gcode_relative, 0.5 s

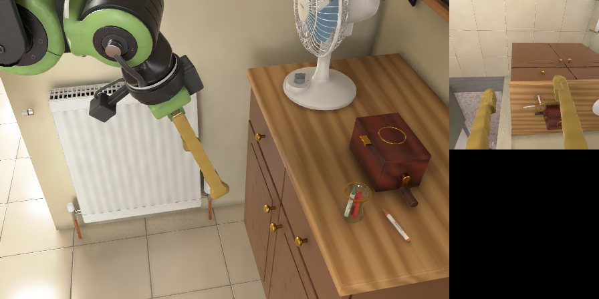R 623 395 323, 17 29 -94, -85 53 1, 89. Camera 917 7 784, -41 62 -66, 83 56 0

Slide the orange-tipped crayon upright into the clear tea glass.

G91 G1 X100.4 Y79.5 Z-54.2 A3.0 B5.4 C-18.1 S83.0
